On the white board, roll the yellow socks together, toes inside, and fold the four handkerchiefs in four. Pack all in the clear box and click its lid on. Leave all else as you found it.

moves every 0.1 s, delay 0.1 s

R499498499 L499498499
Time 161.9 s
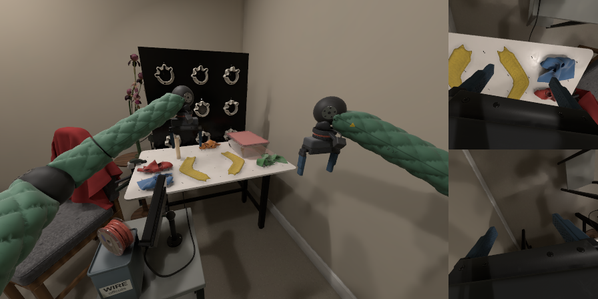C522 R582568380500600500402500480110e674566313 L458561426500600500402500480110e381557340 E489521

R499496499 L500497499
R499493499e498497503 L500493498e505496502
R499487498e498491503 L499487498e505490502
R499481498e498485503 L499480498e505484502
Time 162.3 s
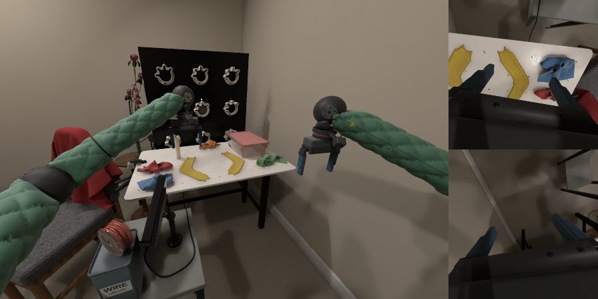C522 R582568380500600500402500480110e674566313 L458561426500600500402500480110e381557340 E489521

R499476498e497484504 L499477498e506482503
R500472499e496481505 L500472499e507477503
R500470499e496478505 L499471499e506474504
R499472499e497478504 L499472499e506476503
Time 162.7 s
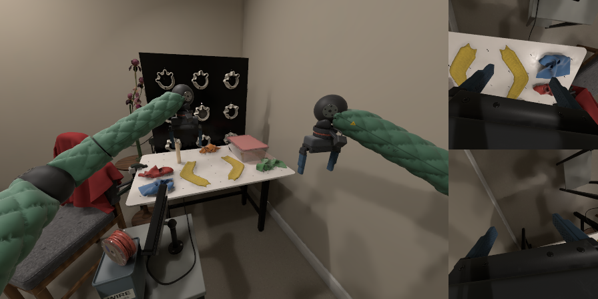C522 R583567380500600500402500480110e674568314 L458560426500600500402500480110e381557340 E489521

R499474499e497478504 L499475499e505478502
R499474499e497478504 L499474499e506477503
R499475499e498479503 L499475498e505477502
R499475498e498479503 L499475498e505478502
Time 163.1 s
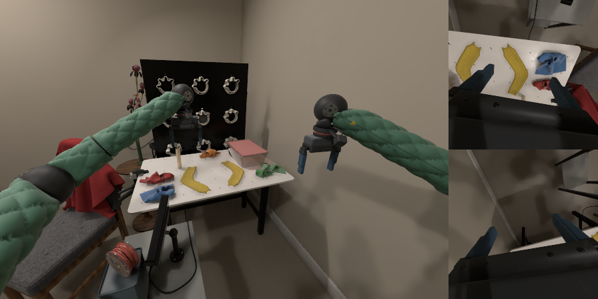C522 R583567380500600500402500480110e674566314 L458559426500600500402500480110e381556340 E489521

R499476498e497481504 L499476498e505479503
R499477499e497480504 L499477499e505479503
R499478499e497481504 L500478499e506480503
R499477499e497481504 L500477499e506481503
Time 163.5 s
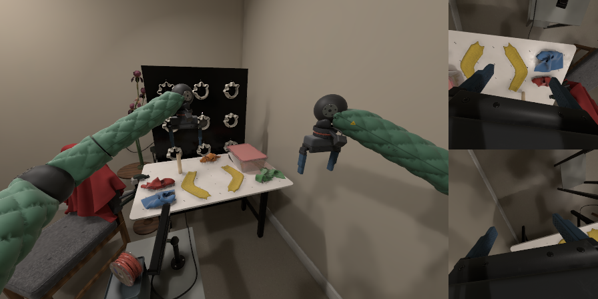C522 R583567380500600500402500480110e674567313 L458560426500600500402500480110e381557340 E489521

R499474498e497480504 L500475498e506478503
R499475498e497480504 L499475498e505478503
R499475498e497480504 L499475498e506478503
R499475499e497480504 L499475498e506478503
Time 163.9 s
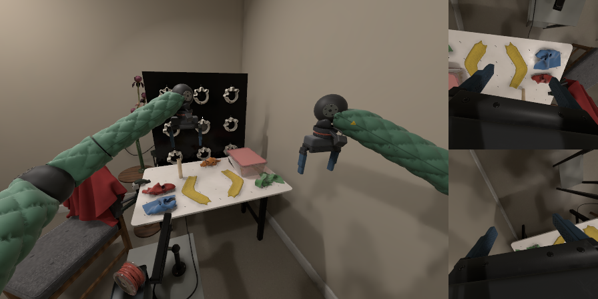C522 R582567380500600500402500480110e674566313 L458560426500600500402500480110e381556339 E489521

R499475499e497478504 L499476499e505477503
R499478499e498479502 L499479499e505479502
R499483498e499483501 L499484498e504484503
R499490498e498490502 L499490498e504491504
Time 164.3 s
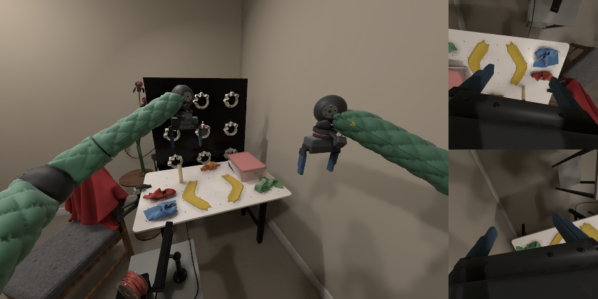C522 R582568380500600500402500480110e674567313 L458561425500600500402500480110e380557339 E489521

Re497498504
hold
hold
hold
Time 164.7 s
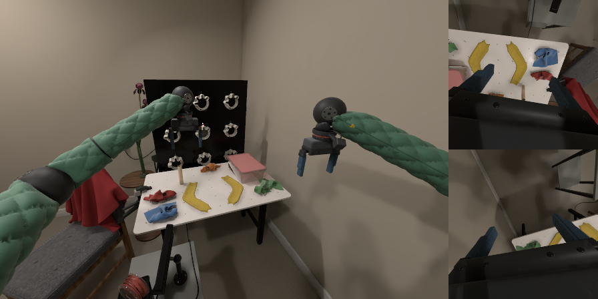C522 R582569380500600500402500480110e675566312 L458562426500600500402500480110e380557339 E489521

hold
R497498501500505500500e498500505 L498498497500495500500e502495502
R495499504500510500500e496494507 L497499497500490500500e497485498
R491500509500513500500e493494511 L494501497500487500500e494482495
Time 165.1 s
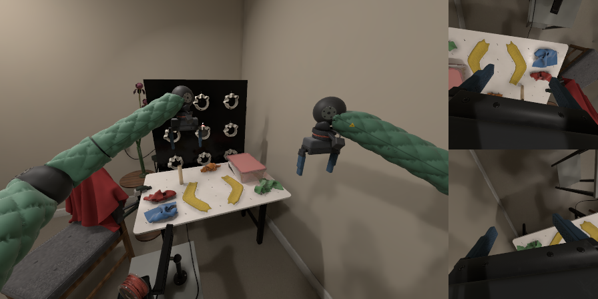C522 R582568381500600500401500487110e674564313 L457561425500600500404499474110e379554338 E489521

R486501514501513500500e490493516 L492502496501486500500e493483496
R482504519501513500500e487492521 L490505495500487499500e490486494
R479504524500513500500e484488525 L488506495500487499500e489485493
R476505528500513500500e479489528 L486506494500487500500e489485492
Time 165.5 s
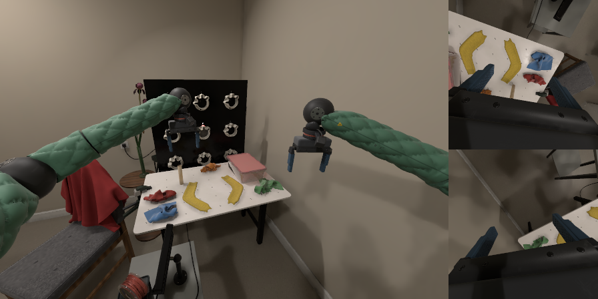C522 R575571389500600500400500505110e670560320 L454564424500600500410500456110e372547334 E489521

R473506531500513500500e476494534 L485508492500487500500e487487491
R470507535501513500500e473493535 L483508491500487500500e487485490
R468507537501513500500e468495535 L482510491500487499500e486487489
R467507539501512500500e465499538 L482510491501487499500e488497492
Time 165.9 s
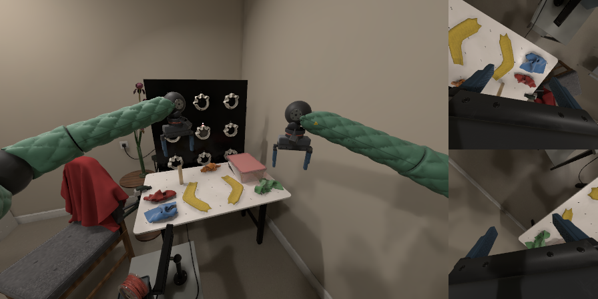C522 R562574405500600499403500526110e661556332 L447569421500600500421500438110e365540329 E489521

R466508541501512500500 L481510491500487500500e489505493
R464509544501513500500e460498539 L480512491500487500500
R464509543501513500500 L479512491500487500500
R463508544501513500500e456493536 L479511490500487500500e494507498
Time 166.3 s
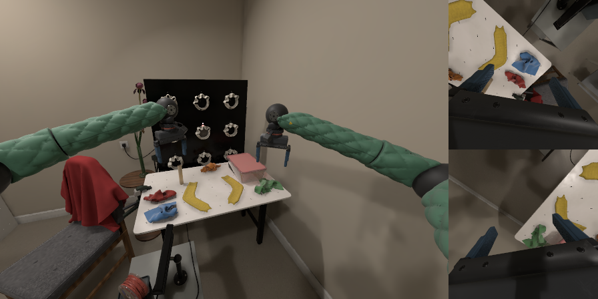C522 R550579421500600500409500541110e647556346 L440574418500600500433500426110e358542323 E489521

R463510543501513500500e454497535 L480512490500487500500e489511492
R464508543501513500500 L481511490500487499500e490512493
R464509542501513500500 L480512490500487499500
R465509542501513500500 L481511491500487500500
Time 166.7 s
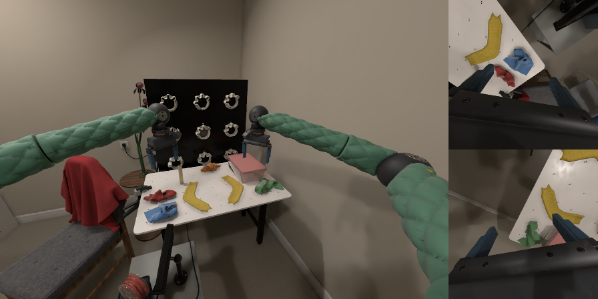C522 R534583441500600499419501559110e630553358 L432579414500600500450500414110e352544318 E489521

R467508540501513500500 L481510491500487500500
R470507536501512500500 L484509492500487500500
R471507533501513501500 L484509492500487500500
R475506529501513500500 L487508493500487500500
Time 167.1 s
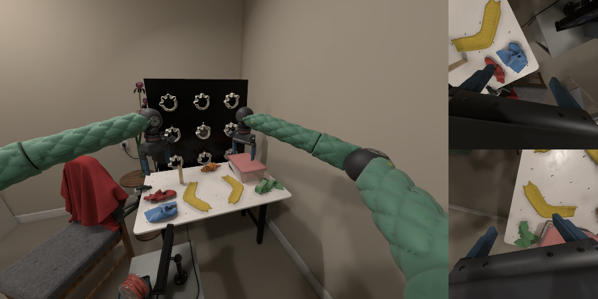C522 R523586455500600499430501571110e612554367 L426583411500600500464500407110e347547314 E489521

R478506526501513500500 L488507493500487500500
R481504522501512500500 L489505495501487500500
R485503517501512500500 L492503496501487500500
R490501511501513500500 L495501496500487500500
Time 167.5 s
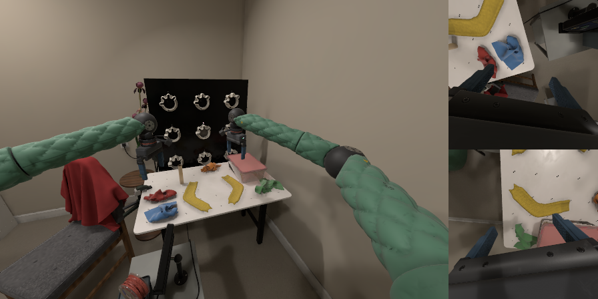C522 R515588464500600500444501583110e600554371 L422586410500600501482501402110e344549310 E489521

R494500507501512500500 L497501497500488500500e502502502
R498500503501508500500 L499500498500492500500
R500499500
hold
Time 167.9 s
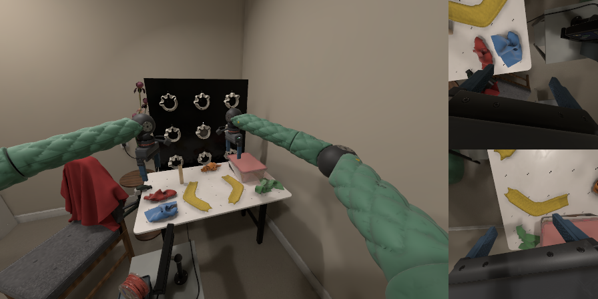C522 R514589467501600500454500589110e597554372 L421587409500600500494500400110e343548310 E489521

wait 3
R500498498 L500497498
R501497497
L501497498
hold
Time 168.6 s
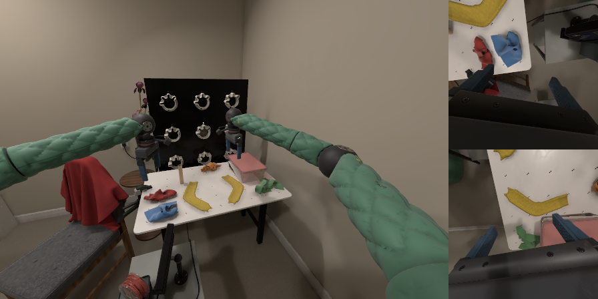C522 R514588466501600500454500589110e598553372 L421586409500600500494500400110e343548309 E489521

hold
hold
hold
B502497501
B505494501
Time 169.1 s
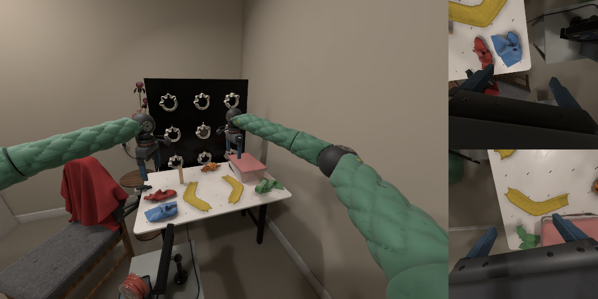C522 R514588466501600500454500589110e598554372 L421586409500600500494501400110e343548310 E489521

B508490502
B510487502
B512484503
B515481504
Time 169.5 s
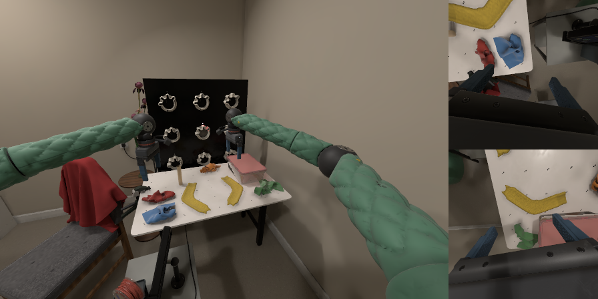C522 R514589466501600500454500589110e598554372 L421586409500600500494500400110e344548310 E489521

B518477505
B520475505
B521473505
B523471506
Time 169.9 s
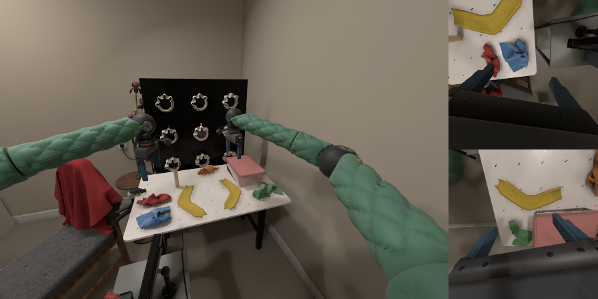C522 R514588466501600500454500589110e598554372 L421586409500600500494500400110e343548310 E489521

B524469506
B526467506
B526466507
B527466507
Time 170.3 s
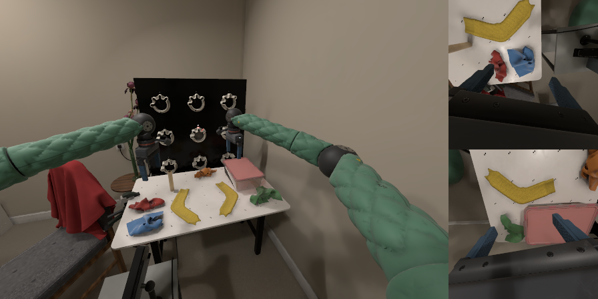C522 R514588466501600501454500589110e598554372 L421586409500600500494500400110e343548310 E489521

B526466506
B526466506
B526467507
B526468507
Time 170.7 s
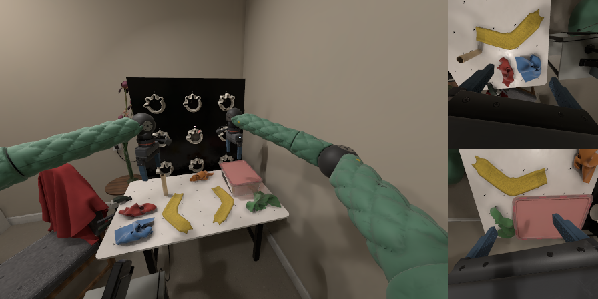C522 R514588466501600501454500589110e598553372 L421586409500600501494501400110e343548310 E489521

B524470506
B523470506
B521472505
B519476505
